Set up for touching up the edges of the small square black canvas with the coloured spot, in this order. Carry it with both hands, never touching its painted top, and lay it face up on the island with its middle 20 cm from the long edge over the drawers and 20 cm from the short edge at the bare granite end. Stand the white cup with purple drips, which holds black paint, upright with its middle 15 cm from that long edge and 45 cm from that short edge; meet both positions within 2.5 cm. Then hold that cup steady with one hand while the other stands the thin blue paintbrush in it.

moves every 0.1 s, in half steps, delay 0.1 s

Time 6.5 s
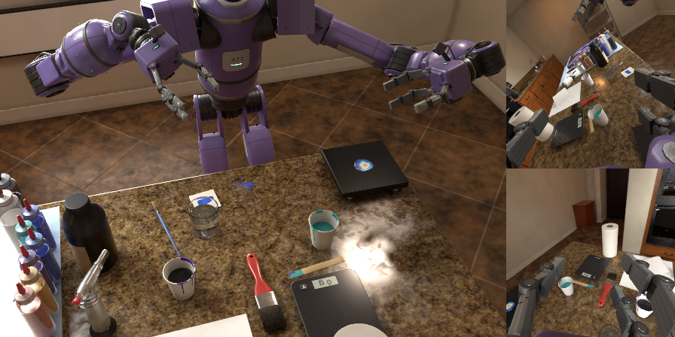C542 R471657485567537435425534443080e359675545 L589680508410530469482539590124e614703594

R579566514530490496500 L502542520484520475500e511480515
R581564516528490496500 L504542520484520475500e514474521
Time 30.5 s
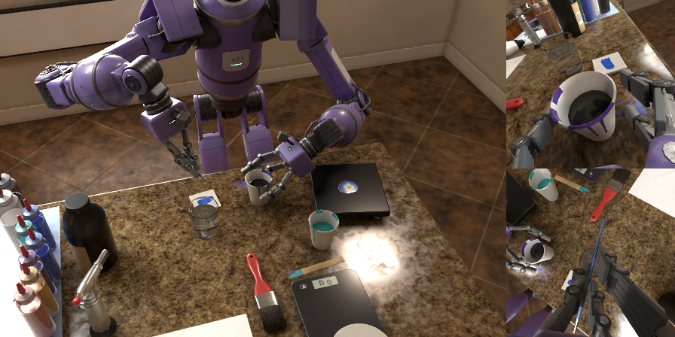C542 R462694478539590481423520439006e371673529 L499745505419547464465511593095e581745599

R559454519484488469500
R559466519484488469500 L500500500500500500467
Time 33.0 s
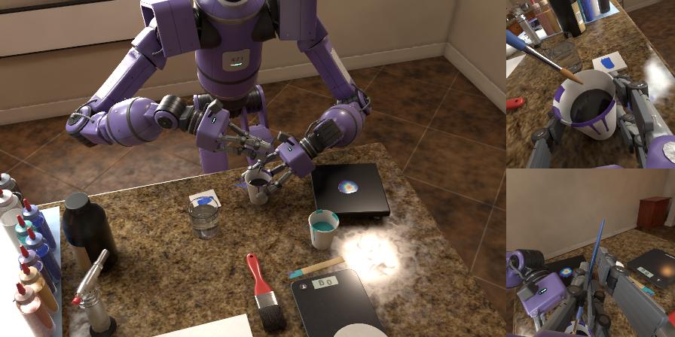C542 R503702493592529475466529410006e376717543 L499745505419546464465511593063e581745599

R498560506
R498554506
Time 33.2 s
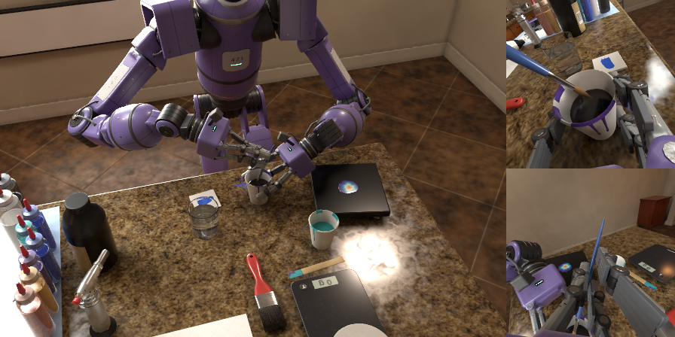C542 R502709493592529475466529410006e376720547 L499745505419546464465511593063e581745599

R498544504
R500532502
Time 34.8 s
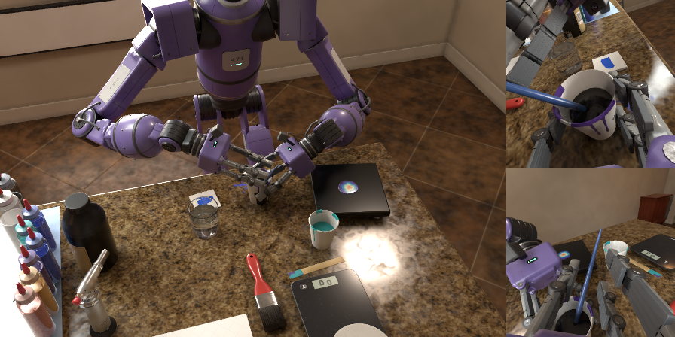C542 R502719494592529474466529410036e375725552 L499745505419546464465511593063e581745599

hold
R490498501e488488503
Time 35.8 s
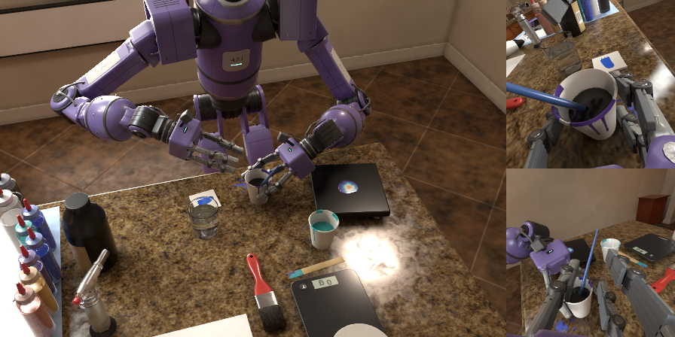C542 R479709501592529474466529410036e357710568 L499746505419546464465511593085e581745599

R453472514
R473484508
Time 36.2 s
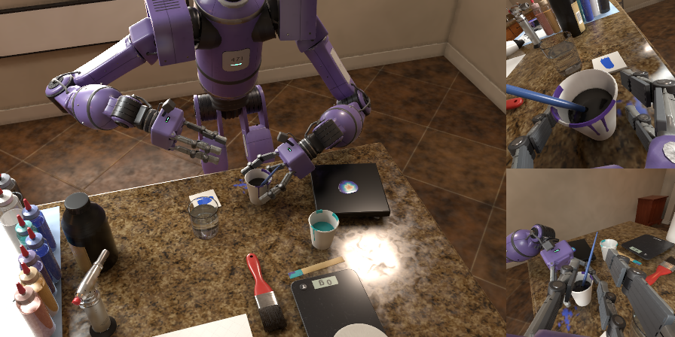C542 R472705503592529474466528410036e355708574 L498746505419546464465511593096e581745599

L521482508
R500500500 L535472515
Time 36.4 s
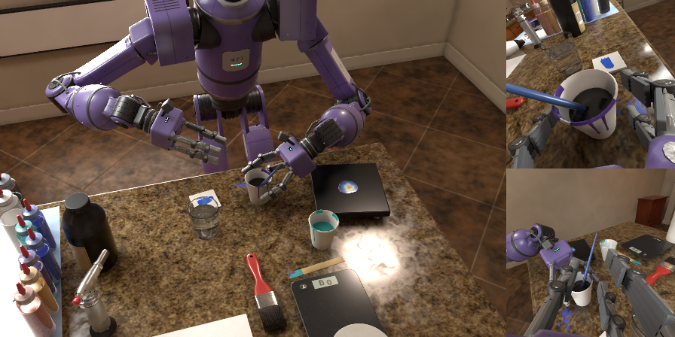C542 R472705503592529474466529410036e355708574 L501744506419547464465511593096e583744600

L542464521e527484516
L550458522e531480518
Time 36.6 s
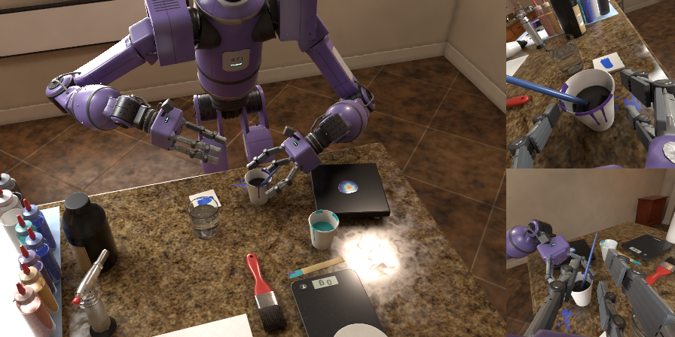C542 R472705503592529474466529410036e355708574 L507739509419547464465511593096e586742602

L556450524e537474519
L560446527e538470521
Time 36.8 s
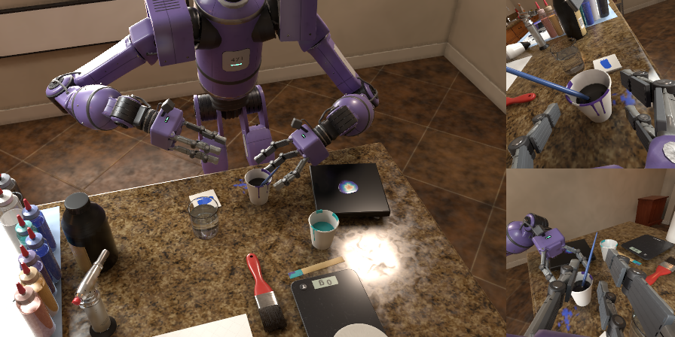C542 R472705503592529474466529410036e355708574 L512734510419547464465511593096e590739605

L562442529e538468523
L556448524
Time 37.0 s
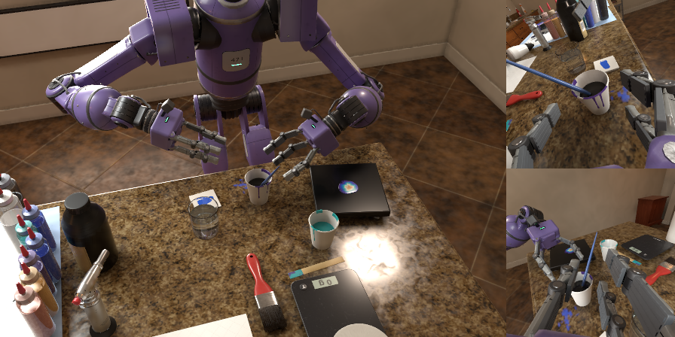C542 R472705503592529474466529410036e355708574 L519728514419547464465511593096e594736607

L543462517
L525476512
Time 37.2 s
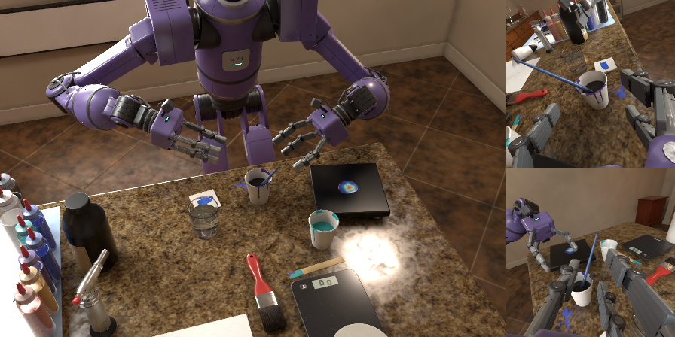C542 R472705503592529474466529410036e355708574 L524724516419547464465511593096e597733609

hold
hold
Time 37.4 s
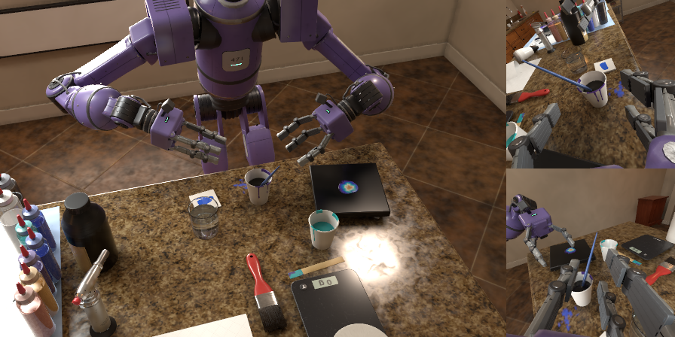C542 R472705503592529474466529410036e355708574 L525722517419547464465511593096e598732610

hold
hold
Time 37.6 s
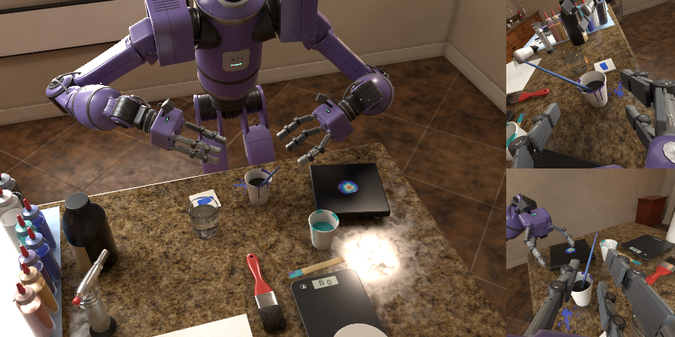C542 R472705503592529474466529410036e355708574 L525722517419547464465511593096e598732610

hold
hold
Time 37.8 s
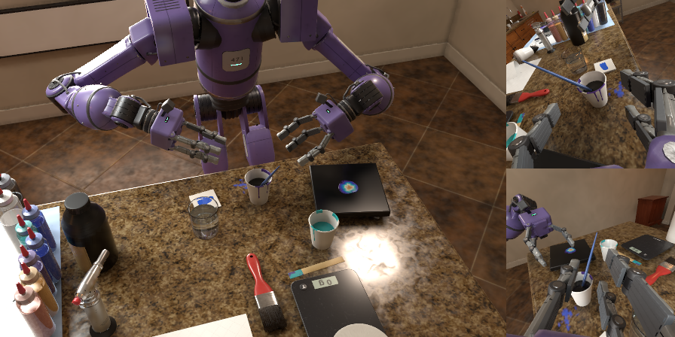C542 R472705503592529474466529410036e355708574 L525722517419546464465511593096e598732610

hold
hold
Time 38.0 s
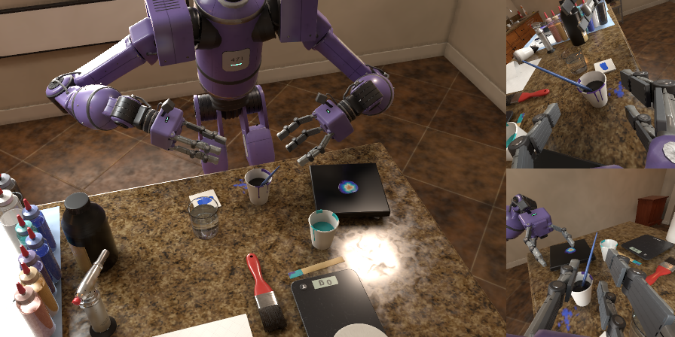C542 R472705503592529474466529410036e355708574 L525722517419546464465511593096e598732610

hold
hold
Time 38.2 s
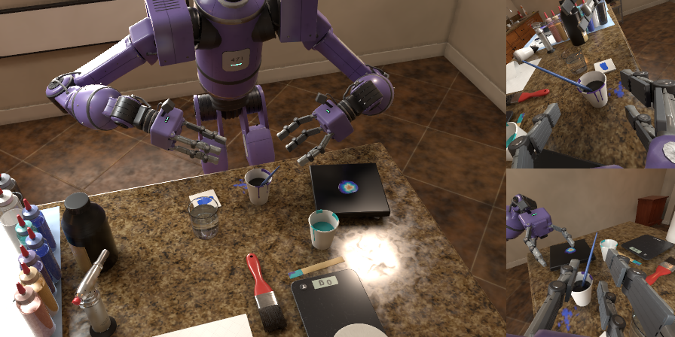C542 R472705503592529474466529410036e355708574 L525722516419546464465511593096e598732610

hold
hold
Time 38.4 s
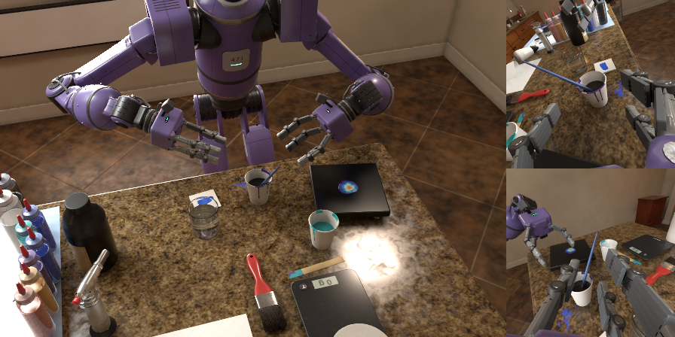C542 R472705503592529474466529410036e355708574 L525722516419546464465511593096e598732610

hold
hold
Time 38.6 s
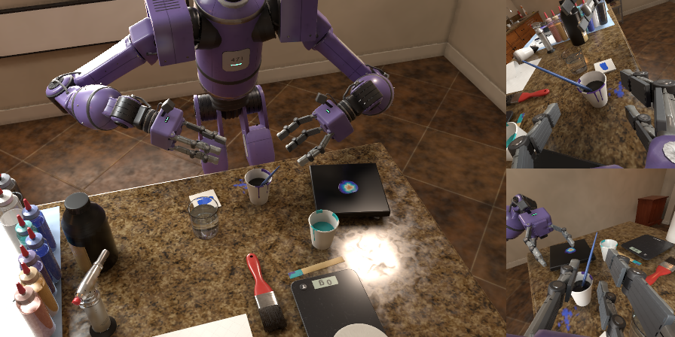C542 R472705503592529474466529410036e355708574 L525722516419546464465511593096e598732610

hold
hold
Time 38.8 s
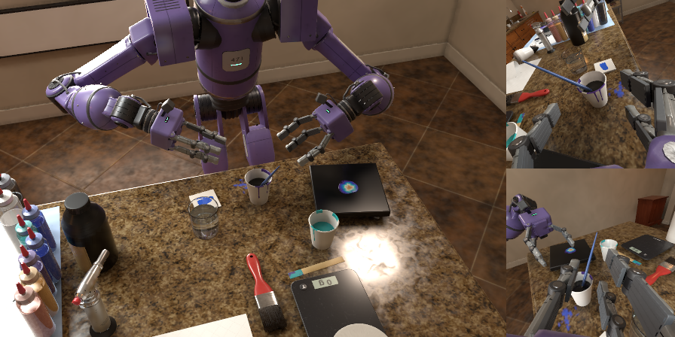C542 R472705503592529474466529410036e355708574 L525722516419546464465511593096e598732610

done
